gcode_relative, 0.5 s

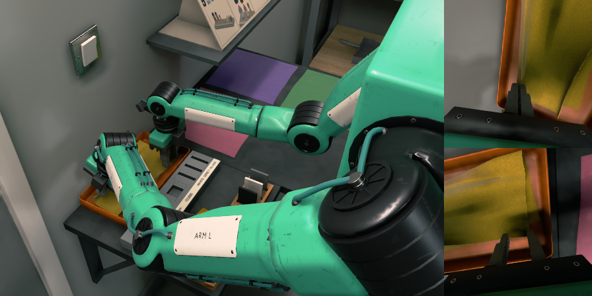R 645 -208 18, -1 0 -100, 0 -100 0, 32. L 729 -16 30, 39 -1 -92, -92 1 -39, 2. Base. Camera 104 549 947, 32 -65 -69, -89 -46 2

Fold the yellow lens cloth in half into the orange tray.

T1 G91 G1 X-0.2 Y-0.3 Z-4.3 A0.0 B0.0 C0.0 S31.7
T2 G91 G1 X0.0 Y0.0 Z0.0 A0.0 B0.0 C0.0 S0.0
